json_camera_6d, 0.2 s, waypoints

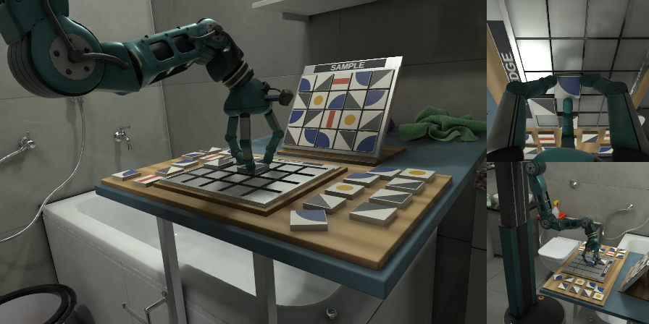R 21 -5 680, 10 97 22, -95 16 -28, 42, tips 0 -29 153, 26 15 153, -25 14 151. Base. Camera 211, -8 -97 -24
{"arm": {"position": [0.021, -0.005, 0.680], "rotation": [0.304, 0.181, -0.935, -0.947, 0.160, -0.277], "gripper": 0.042, "thumb": [0.000, -0.029, 0.153], "index": [0.026, 0.015, 0.153], "middle": [-0.025, 0.014, 0.151]}, "base": [0.000, 0.000, 0.000]}

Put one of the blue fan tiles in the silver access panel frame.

{"arm": {"position": [0.021, -0.002, 0.680], "rotation": [0.304, 0.181, -0.935, -0.947, 0.161, -0.276], "gripper": 0.028, "thumb": [0.000, -0.024, 0.151], "index": [0.018, 0.010, 0.150], "middle": [-0.022, 0.012, 0.150]}, "base": [0.000, 0.000, 0.000]}
